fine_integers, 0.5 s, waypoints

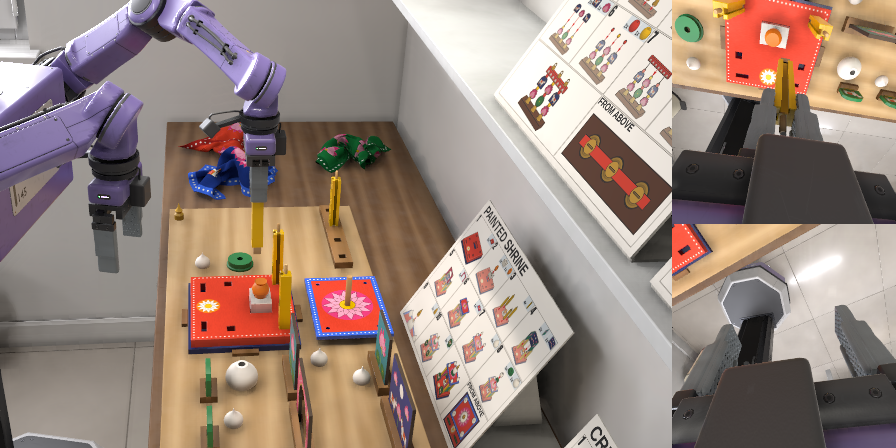R 390 -277 341, 0 0 -100, 0 -100 0, 94. L 541 6 305, 0 0 -100, 27 -96 0, 19. Base. Camera 798 -1315 1012, -7 87 -50, 99 12 6
38998,-27720,34051,-31412,-20,-10,9400,54143,614,30502,-31126,-4223,-7,1897,0,0,0

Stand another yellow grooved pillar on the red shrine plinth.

38992,-27724,34061,-31407,-19,-22,9400,50706,-5603,21071,-31168,-4226,26,0,2,-2,-1
